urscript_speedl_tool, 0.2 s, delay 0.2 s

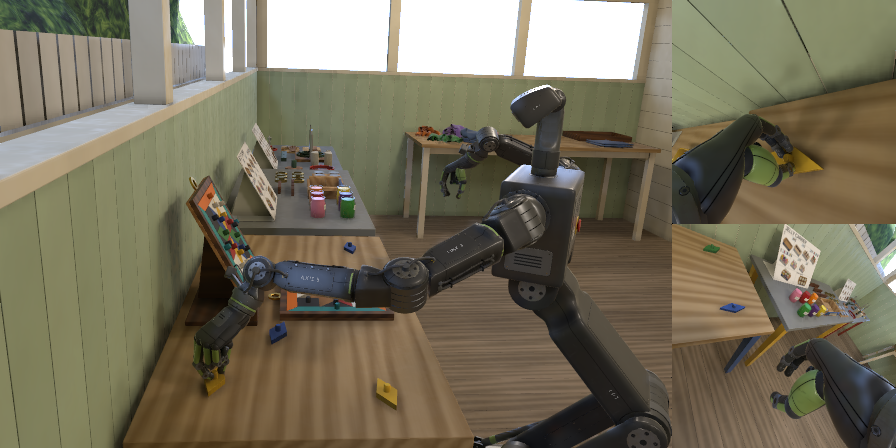R 408 440 1980, -1 100 0, -68 0 73, 31, tips 15 24 124, 24 70 125, 6 70 125, -10 40 66, -22 39 59. L -230 636 1114, 0 100 0, 79 0 61, 12, tips 15 -33 125, 24 -61 125, 6 -60 126, -10 -40 66, -21 -40 59. Base. Camera 666, 1 27 96, 100 -3 0

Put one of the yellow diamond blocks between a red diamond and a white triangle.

speedl(in_tool([0.000, 0.000, 0.000, 0.00, 0.00, 0.00]), a=5) # right
rq_move(172) # right
set_thumb([0.000, 0.000, 0.000]) # right
set_index([0.000, 0.000, 0.000]) # right
set_middle([0.000, 0.000, 0.000]) # right
set_ring([0.000, 0.000, 0.000]) # right
set_little([0.000, 0.000, 0.000]) # right
speedl(in_tool([0.000, 0.000, 0.000, 0.00, 0.00, 0.00]), a=5) # left
rq_move(255) # left
set_thumb([0.000, 0.020, -0.003]) # left
set_index([0.000, 0.019, 0.001]) # left
set_middle([0.000, -0.021, -0.003]) # left
set_ring([0.000, 0.000, 0.000]) # left
set_little([0.000, 0.000, 0.000]) # left
set_base([0.000, 0.000, 0.00])
